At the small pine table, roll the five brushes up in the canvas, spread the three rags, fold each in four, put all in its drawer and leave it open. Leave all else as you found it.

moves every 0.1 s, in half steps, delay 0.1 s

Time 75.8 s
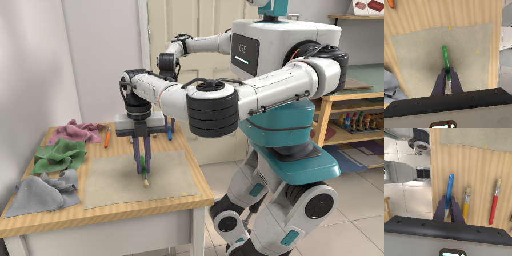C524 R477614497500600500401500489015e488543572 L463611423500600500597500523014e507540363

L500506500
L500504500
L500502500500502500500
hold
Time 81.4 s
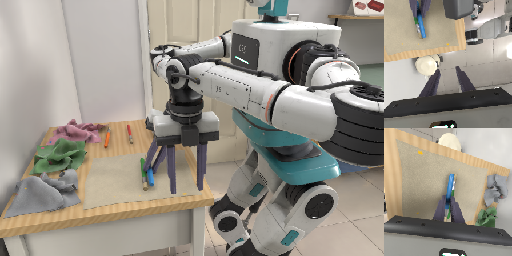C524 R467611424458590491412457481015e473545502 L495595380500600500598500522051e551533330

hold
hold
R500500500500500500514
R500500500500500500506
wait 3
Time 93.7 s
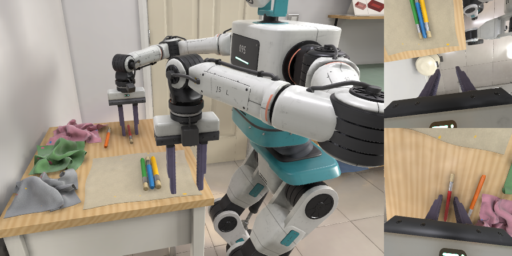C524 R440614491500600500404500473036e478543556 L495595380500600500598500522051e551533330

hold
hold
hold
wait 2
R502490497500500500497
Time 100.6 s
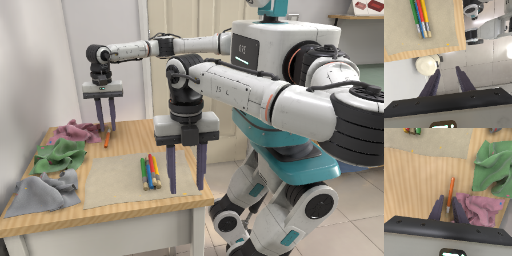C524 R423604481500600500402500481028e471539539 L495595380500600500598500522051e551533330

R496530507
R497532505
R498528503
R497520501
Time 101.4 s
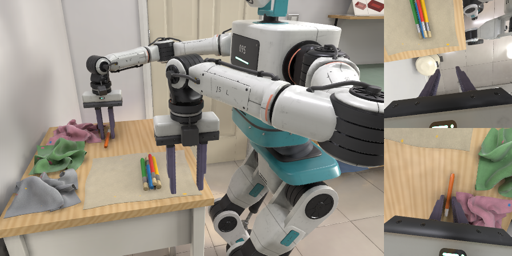C524 R421614483500600500402500482025e472543539 L495595380500600500598500522051e551533330

R500500500500500500484
hold
hold
hold
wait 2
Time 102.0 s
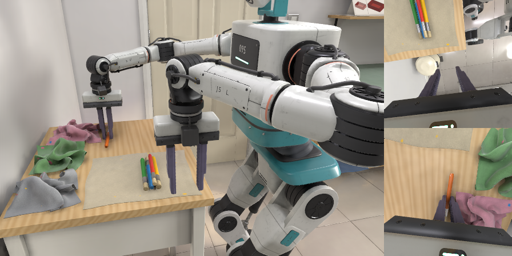C524 R421614483500600500402500482013e472543539 L495595380500600500598500522051e551533330

hold
R500500500500500500496
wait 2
R504490498
R507478497
R509466494
R511460490
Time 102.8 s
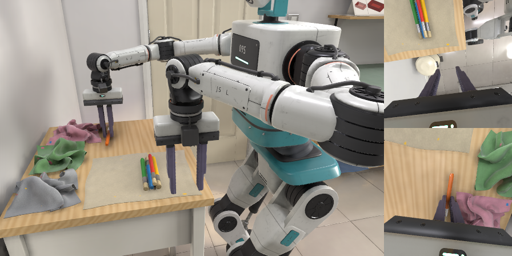C524 R422611483500600500402500482013e472542539 L495595380500600500598500522051e551533330

R514462488
R515472486
R520484479501500498500
R526494469502500497500
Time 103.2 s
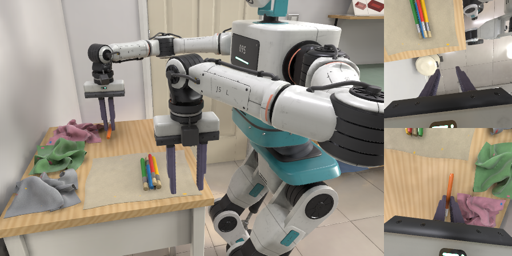C524 R425603480500600500402500482013e471539539 L495595380500600500598500522051e551533330

R536500456502498492500
R543500444502498489500
R549500434502500489500
R553498427503498488500
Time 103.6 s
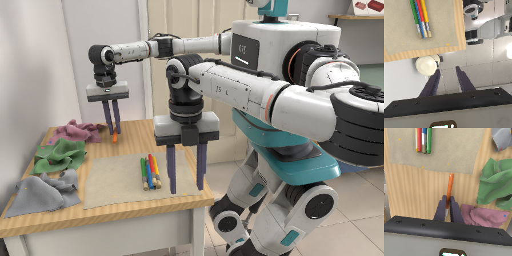C524 R432603471505600501402505481013e470539533 L495595380500600500598500522051e551533330

R558498420502498485500
R561498415503498483500
R562500413503498483500
R561500415502498485500
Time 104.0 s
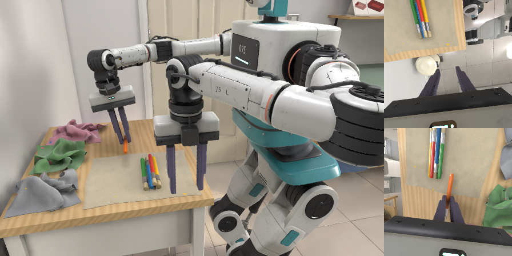C524 R444603454516599504403516480013e470539517 L495595380500600500598500522051e551533330

R556500419502500485500
R552500426502500485500
R545500434500498488500
R540498442501498491500
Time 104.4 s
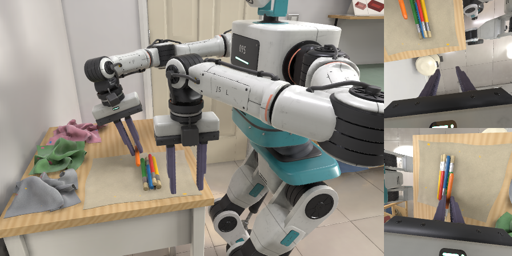C524 R458603434529595506407530480013e473540498 L495595380500600500598500522051e551533330

R529498457501500494500
R519500469
R511506481498500499500
R507512488
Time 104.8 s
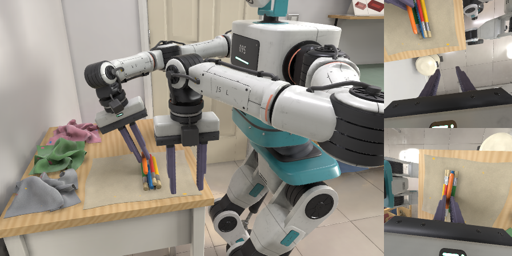C524 R464603426533594507408534480013e478540487 L495595380500600500598500522051e551533330

R504520493
R503524495
R503522495
R502516497
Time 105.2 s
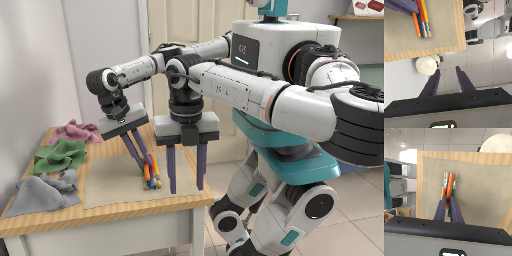C524 R465606424533594507408534479013e479542486 L495595380500600500598500522051e551533330

hold
hold
hold
R500500500501500498514
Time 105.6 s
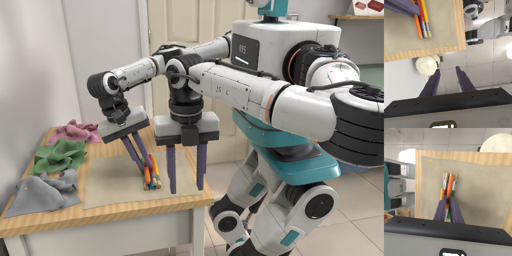C524 R466608424533594507408534479013e480543485 L495595380500600500598500522051e551533330

R500500500501500498506
hold
hold
hold
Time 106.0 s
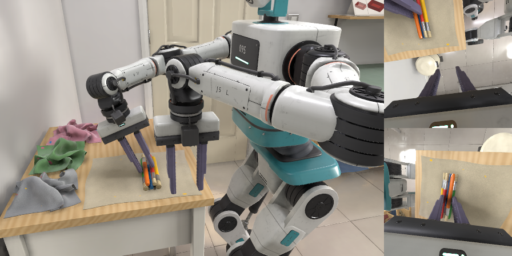C524 R466608424534594507408535480019e480543484 L495595380500600500598500522051e551533330

hold
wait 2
R496488500501500503500
R494476499
R494470499500500504500
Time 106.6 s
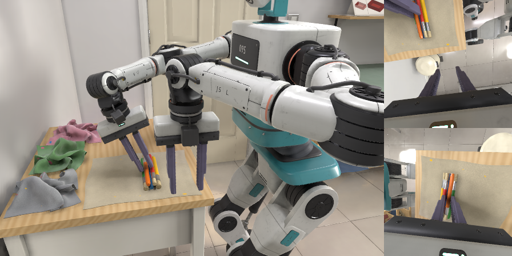C524 R465608424533594507408534480019e480542484 L495595380500600500598500522051e551533330

R496472500499500506505 L499500502500500500503
R500484507498500508500 L500502507
R510496515497500510506 L501504514500500500497
R522502530497500512500 L501508526
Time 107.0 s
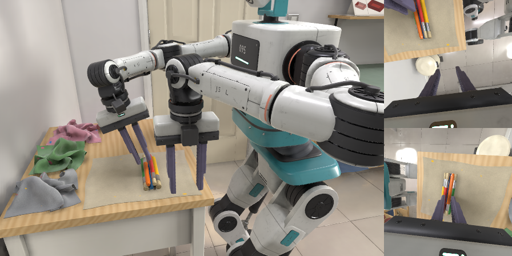C524 R464602424528596506407529479019e478539488 L495595380500600500598500522051e551533330

R532504540499500513505 L502512536500500500492
R538504549496500514500 L503516546e468500511
R541504555495500516505 L502518550500500500497
R546506559497500517500 L503518553
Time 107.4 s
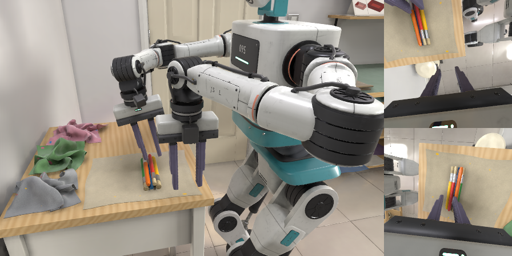C524 R470603431519598505404520479030e472541504 L496597387500600500598500522046e545534332

R547508557498500515504 L503520553
R543508552497500512500 L500522549
R538508546498500511500 L500524547500500500497
R529510534499500509500 L499522539500500500507
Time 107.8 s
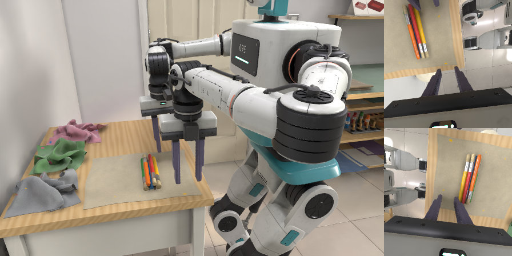C524 R480604445505600500402505478039e470541519 L496602399500600500598500522043e536536336

R522510522 L499520529
R514514511502500501500 L498522520
R509518505500500500504 L498524515
R506524501 L497526512
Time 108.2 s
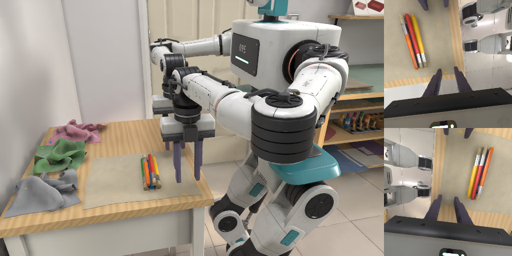C524 R485607450500600500402500479039e470543524 L496607406500600499598500522040e530538340

R504526500 L497524510
R503524499 L499522506
R502520501500498500497 L500518504
R502516501 L501514503
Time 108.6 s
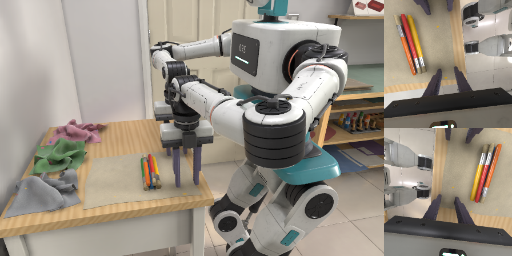C524 R486612450500600500402500479043e470545524 L495612408500600500598500522040e528541341

R500510500500500500500 L500510500e501498498
R500506500 L500506500
R500506500500500500497 L500506500
hold
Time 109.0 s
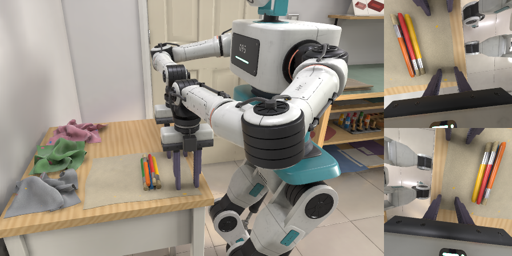C524 R486614450500600500402500478043e471546524 L495614409500600500598500521040e528541341

hold
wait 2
R500506500500500500494 L498506499500498500494
hold
hold
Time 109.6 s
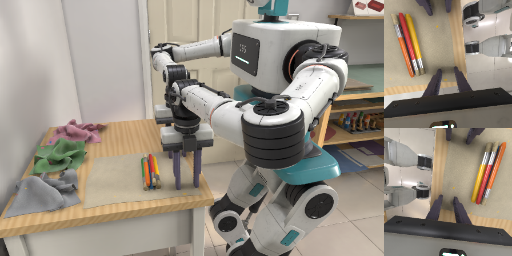C524 R487614450500600500403500478034e471547524 L495614409500600500598500522040e528541342

L500504500
hold
hold
R498504499502502501495 L498504499500500500495
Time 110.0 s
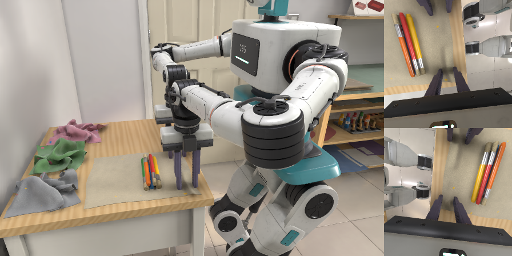C524 R487614450500600500403500478034e471547524 L495614409500600500597500522034e528542342

R496504500 L497504498
R494504499500500500490 L495504497500500500495
R494504499 L493504496
R494504499500500500490 L492504498500500500495
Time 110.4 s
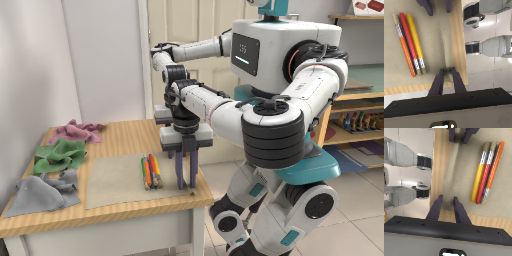C524 R486614450500600500402500478034e471546524 L495614409500600500598500522024e528542342

R494504499500500500495 L492504498
R491504499500500500490 L492504498500500500495
R491504499 L492504498
R493504500500500500495 L495504497499500502495
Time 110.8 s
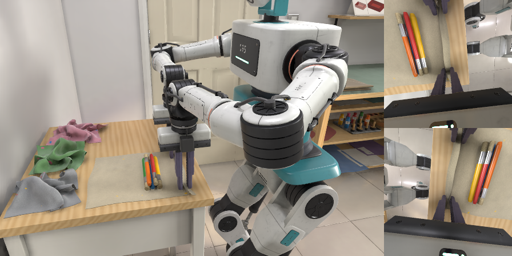C524 R485614450500600500402500478014e471546524 L494614409501600500598499522014e527541342

R494504499 L493504496
R492504498500500500497 L492504498500500500497
R492504498 L492504498
R493504500501500503495 L494504499500500500495
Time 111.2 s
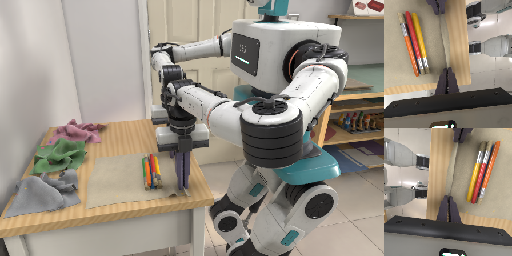C524 R484614450501600500402501478004e470546524 L492614408500600500598500522003e527541342

R493504500 L492504498
R493504500500500500500
L495504497
R496504500
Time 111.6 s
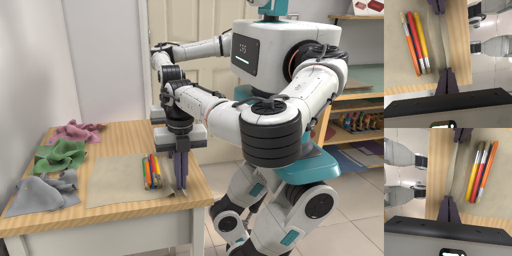C524 R483614449500600500402500478002e470546524 L491614408500600500598500522002e527541342

hold
hold
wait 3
R497500501 L498498499
R497494501501500498500 L497492498
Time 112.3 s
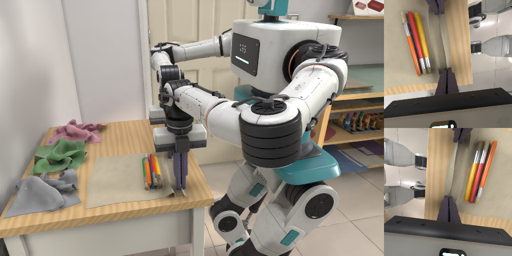C524 R482614449500600500402500478002e470546524 L491614408500600500598500522002e527541342

R496484500 L497484498501500498500
R496476500501500498500 L498476499500500496500
R494474499502500497500 L497474498500500496500
R492474498500500496500 L496476500500500496500
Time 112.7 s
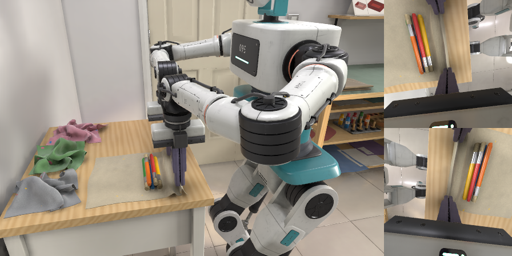C524 R481610449502600500402502478002e470545524 L490610408502600501598498522002e527540342

R492476498501500494500 L492478498501500494500
R489478498502500492500 L489478498501500494500
R485478498502500492500 L486478496501500491500
R483476497502500489500 L483478497502500489500
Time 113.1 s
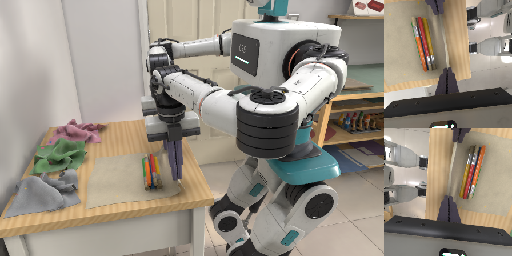C524 R479605449507600501403507478002e470542523 L488605407507600502597493522002e525538343

R481478496503500488500 L480478498503500488500
R480482495503500488500 L480482495503500488500
R480488495503500488500 L478486494503500488500
R479492496505500489500 L480492495503500488500
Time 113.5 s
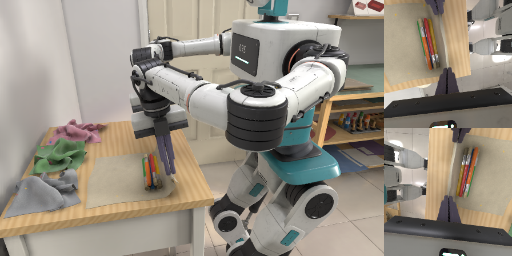C524 R475600448516599503404517478002e470540521 L484600406516599504596484522002e522536346

R479496496505500489500 L480496495503500488500
R479500496503500488500 L479500496502500489500
R477504495503500488500 L477502495500500488500
R477504495503500488500 L478504494501500487500
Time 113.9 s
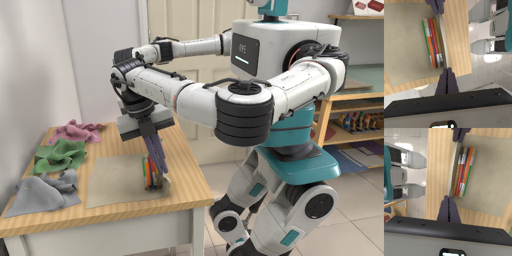C524 R470600447526596506406526479002e470540516 L479600405525597506594474521002e518537349

R480504495503500488500 L478504494503500488500e479500523
R480504495502500489500 L480506495503500488500e478498524
R479506496502500489500 L480506495502500489500
R480506495503500490500 L480506495503500490500
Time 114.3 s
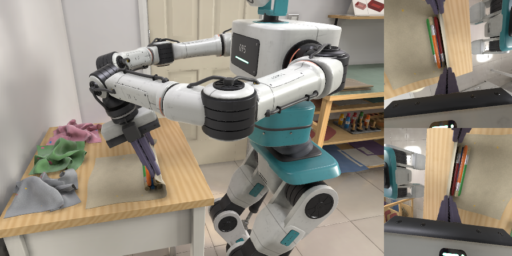C524 R465600446535593507409536480002e471541511 L475601404535593508591464521002e513537355

R481508496503500490500 L481508496502500492500
R483512497502500492500 L483512497501500491500
R483516497502500492500 L483514497501500491500
R485516498502500492500 L486516496501500491500
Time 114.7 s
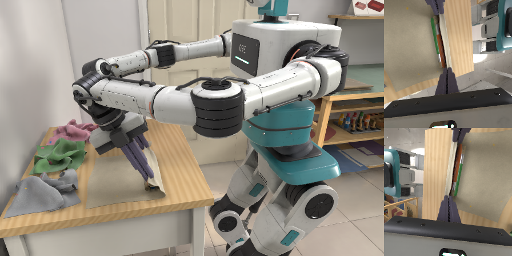C524 R461603445542590509412543480002e472541503 L470603403542590510588457520002e509538360

R489514498501500494500 L489514495501500494500
R491510499 L492510498
hold
L500502500498500499500
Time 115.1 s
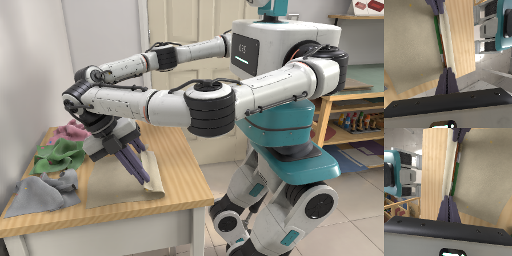C524 R459605444546588510414547481002e474542497 L468605403545589511586454519002e506540364

R500500500
R500500500501500498500
hold
hold
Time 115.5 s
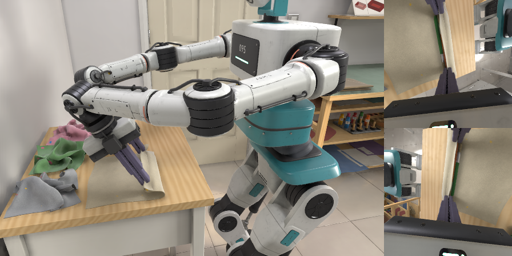C524 R459605444546588510414547481002e474542497 L468605403546588510586453520002e506540365

L500500500501500498514
L498500499501500498505
L498498499500500500512
L497498501
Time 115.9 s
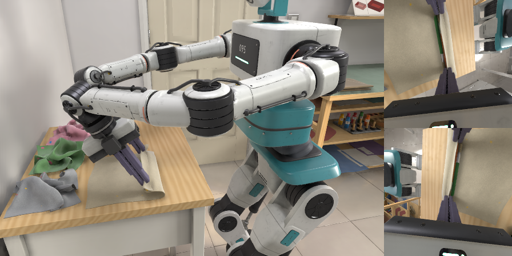C524 R459605444546588510414547481002e474542496 L468605403546588510586453520004e505540365

L497496501499500502507
L496490500500500504500
L494484499499500509509
L494480499497500517500
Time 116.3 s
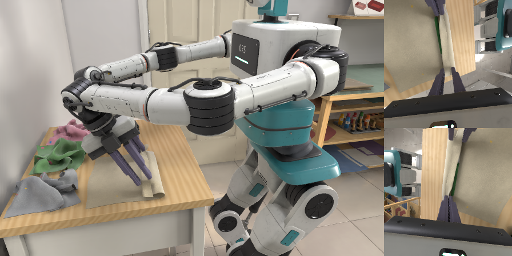C524 R459605444546588510414547481002e474542496 L467604403545589510587454520022e506540365

L494476499495500523509
L496476500495500523500
L496480500496500521511
L500490504499500521500
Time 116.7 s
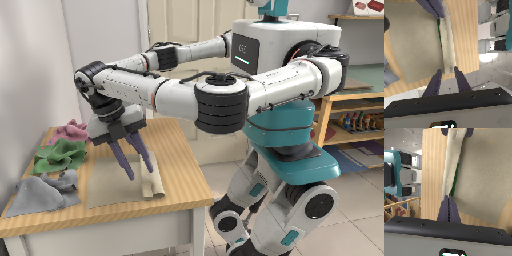C524 R459605444546588510414547481002e474542496 L466599402528596507593471521050e510536358

L504496509501498522511e527488467
L509496517504498524500
L511496521509498524509
L512498523513498522500
